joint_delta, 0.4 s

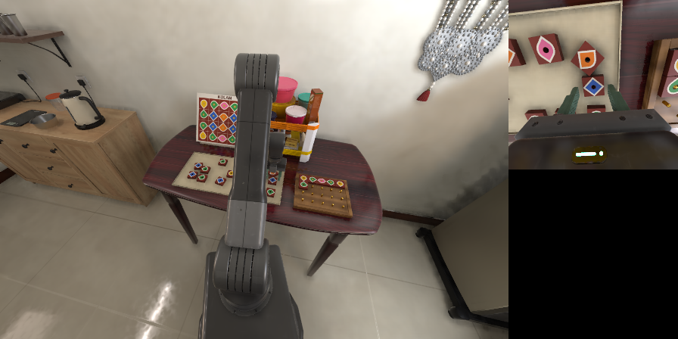R joints 13 51 90 -1 39 7, 523 -175 43, 0 -1 -100, -33 -94 1, 54. Torso joints 470. Base. Camera -87 -10 734, 70 -8 -71, -11 -99 0

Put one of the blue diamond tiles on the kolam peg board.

R501502499503498496500 B500500500
